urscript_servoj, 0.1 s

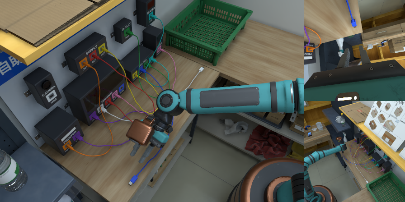R joints -10 8 104 60 57 -95, 754 287 121, 22 77 -60, -96 26 -1, 30. Camera 551 615 906, 26 -57 -78, -91 -42 0
servoj([-0.1763, 0.1376, 1.8203, 1.0463, 0.9874, -1.6643])
rq_move(186)

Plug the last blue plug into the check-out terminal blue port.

servoj([-0.2164, 0.1895, 1.8510, 1.1072, 0.9808, -1.7639])
